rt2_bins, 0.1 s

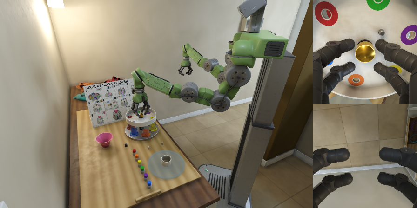R 494 -479 194, 0 0 -100, 75 66 0, 34, tips 19 -25 130, 18 25 130, -18 24 130, -18 -25 130. L 601 270 153, 0 0 -100, -53 -85 0, 26, tips 19 21 147, 18 -21 147, -18 -22 146, -18 21 147. Base. Camera 139 1122 719, 34 -82 -46, -93 -38 -1

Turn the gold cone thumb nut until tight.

0 128 128 128 128 128 128 186 128 128 128 128 128 128 128 128 128 128 128 128 128 128 128 128 128 156 225 128 128 128 128 128 128 128 128 128 128 128 128 128 128 128
